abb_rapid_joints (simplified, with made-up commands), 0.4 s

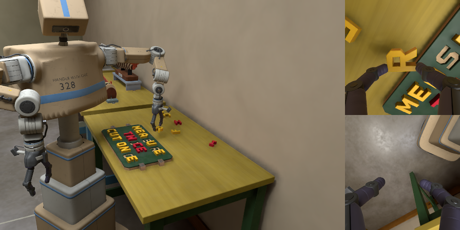R joints 103 61 -116 116 -74 -1 34, 320 -386 102, 0 0 -100, -33 94 0, 59, tips 0 -38 146, 0 37 146. L joints 93 66 -117 118 -67 -11 -125, 285 396 48, 0 0 -100, 7 -100 0, 44, tips 0 29 146, 0 -31 146. Torso joints 588. Base. Camera 1114 -857 701, -47 81 -36, 85 52 5
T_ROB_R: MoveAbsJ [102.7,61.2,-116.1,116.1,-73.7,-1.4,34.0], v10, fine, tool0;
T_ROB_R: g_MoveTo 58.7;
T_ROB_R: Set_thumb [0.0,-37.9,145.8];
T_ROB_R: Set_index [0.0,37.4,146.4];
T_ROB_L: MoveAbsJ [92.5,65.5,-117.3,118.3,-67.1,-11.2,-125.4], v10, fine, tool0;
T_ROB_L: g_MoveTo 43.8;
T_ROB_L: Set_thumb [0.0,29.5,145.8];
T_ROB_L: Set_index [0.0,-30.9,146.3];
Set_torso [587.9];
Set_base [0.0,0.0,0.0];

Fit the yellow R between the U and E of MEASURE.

T_ROB_R: MoveAbsJ [102.8,61.3,-116.1,116.2,-73.7,-1.4,34.1], v10, fine, tool0;
T_ROB_R: g_MoveTo 59.2;
T_ROB_R: Set_thumb [0.0,-38.1,145.8];
T_ROB_R: Set_index [0.0,38.3,146.5];
T_ROB_L: MoveAbsJ [90.2,40.8,-113.4,107.8,-67.4,-7.1,-135.4], v400, fine, tool0;
T_ROB_L: g_MoveTo 29.2;
T_ROB_L: Set_thumb [0.0,15.8,141.9];
T_ROB_L: Set_index [0.0,-9.9,141.1];
